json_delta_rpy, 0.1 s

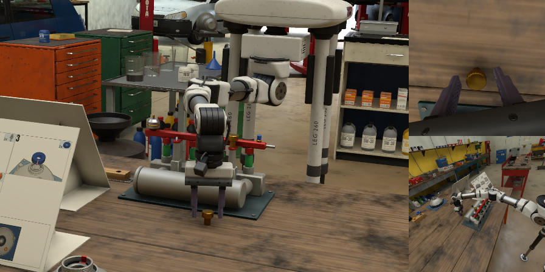R 920 16 33, 0 1 -100, 30 -95 -1, 50. Base. Camera 2263 427 575, -92 -29 -24, -31 95 4

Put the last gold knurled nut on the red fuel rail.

{"arm": {"grip": 0.10}}
